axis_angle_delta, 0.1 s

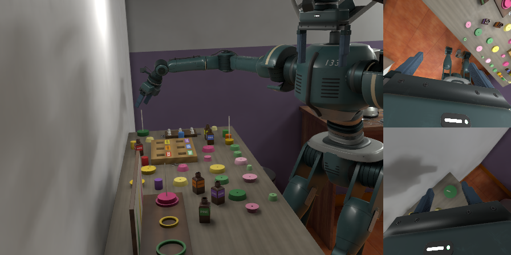R 360 -811 159, 28 -49 -82, -87 -49 0, 68. L 394 223 435, 0 0 -100, 0 -100 0, 110. Base. Camera 1229 851 554, -55 -79 -27, -82 58 -4

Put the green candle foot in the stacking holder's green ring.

right position: 0.1 0.0 -0.4
left position: 0.0 0.0 0.0
base: 0.0 0.0 0.0
